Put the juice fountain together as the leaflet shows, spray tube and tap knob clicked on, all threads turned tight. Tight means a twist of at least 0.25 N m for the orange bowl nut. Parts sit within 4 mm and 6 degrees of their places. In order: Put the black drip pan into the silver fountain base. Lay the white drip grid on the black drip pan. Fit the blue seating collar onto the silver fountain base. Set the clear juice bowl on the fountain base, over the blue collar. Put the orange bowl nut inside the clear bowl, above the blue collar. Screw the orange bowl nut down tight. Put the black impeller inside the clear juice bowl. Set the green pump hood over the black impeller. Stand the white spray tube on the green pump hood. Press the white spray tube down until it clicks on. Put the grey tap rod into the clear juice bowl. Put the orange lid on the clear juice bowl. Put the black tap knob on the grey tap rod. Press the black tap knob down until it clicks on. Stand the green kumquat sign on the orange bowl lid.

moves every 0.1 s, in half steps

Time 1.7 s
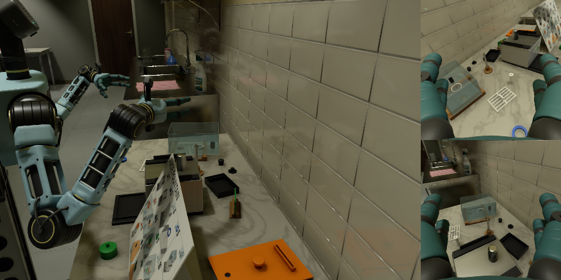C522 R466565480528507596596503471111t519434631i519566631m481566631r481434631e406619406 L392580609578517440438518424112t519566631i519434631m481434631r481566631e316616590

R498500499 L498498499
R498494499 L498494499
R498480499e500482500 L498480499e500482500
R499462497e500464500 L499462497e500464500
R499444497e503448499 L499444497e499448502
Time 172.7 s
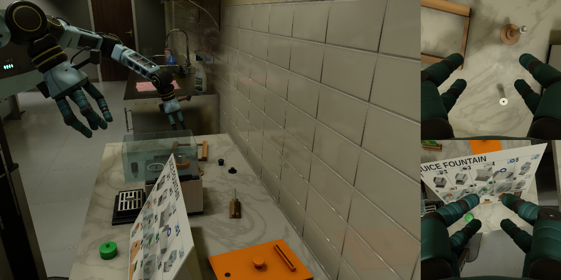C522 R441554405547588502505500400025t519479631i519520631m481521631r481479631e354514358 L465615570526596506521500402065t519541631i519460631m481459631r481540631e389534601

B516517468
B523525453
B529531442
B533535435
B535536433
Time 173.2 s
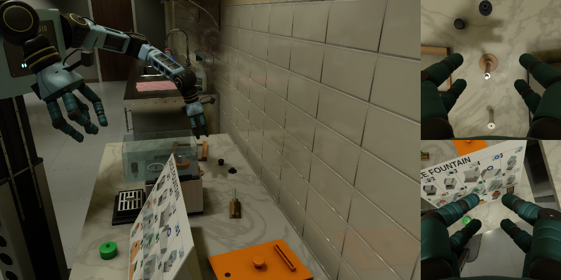C522 R440554398546588494487500401025t519479631i519520631m481521631r481479631e346514368 L493616556527596501503500400065t519541631i519460631m481459631r481540631e424534600

B533534436
B529529443
B523523454
B516516469
B507508485
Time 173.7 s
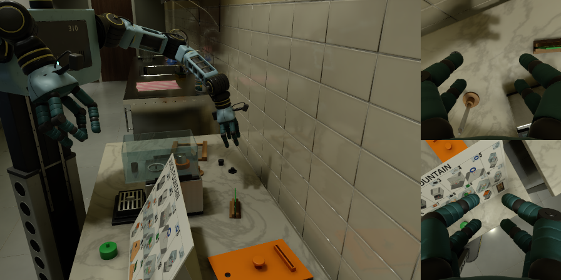C522 R438554391544589485468500405025t519479631i519520631m481521631r481479631e338514379 L521616535526597496484500401065t519541631i519460631m481459631r481540631e460534592

hold
hold
hold
hold
hold
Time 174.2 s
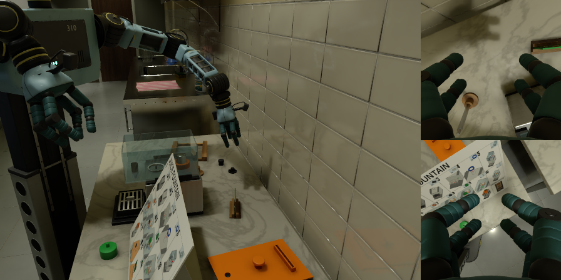C522 R436554391544588485467500405025t519479631i519520631m481521631r481479631e339514380 L520615534526596496483501401065t519541631i519460631m481459631r481540631e461534592

hold
hold
hold
hold
hold
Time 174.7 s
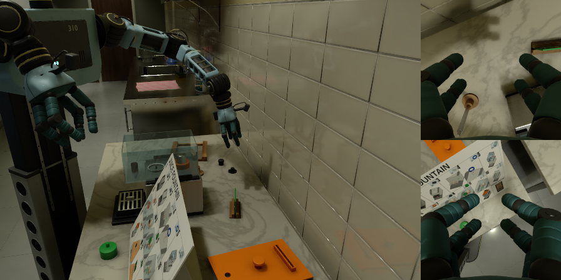C522 R437554391544588485467500405025t519479631i519520631m481521631r481479631e339514380 L521615534526596496483500401065t519541631i519460631m481459631r481540631e461534592

hold
L502514513
L503528529501500497500
L509552555498498494500
L511572572499498491500
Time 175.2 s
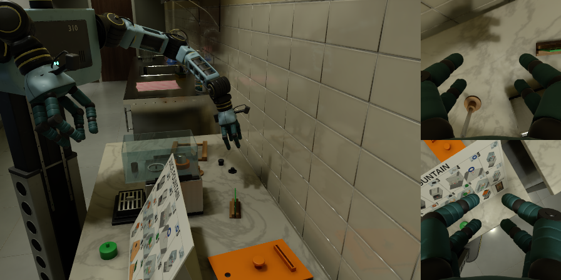C522 R437554391544588485467500405025t519479631i519520631m481521631r481479631e339514380 L522620538527596496483501401065t519541631i519460631m481459631r481540631e460534593

L514588587498498490500
L516596593496498488500
L517596595496498488500
L514590590499498488500
L511570572500500490500
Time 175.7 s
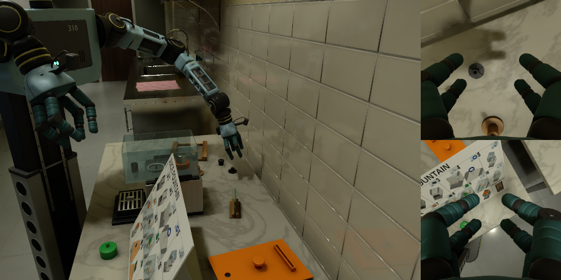C522 R437554391544588485467500405025t519479631i519520631m481521631r481479631e339514380 L526639557534594495485500401065t519541631i519460631m481459631r481540631e458539593

L508550553500500493500
L504528531
hold
hold
L498500501
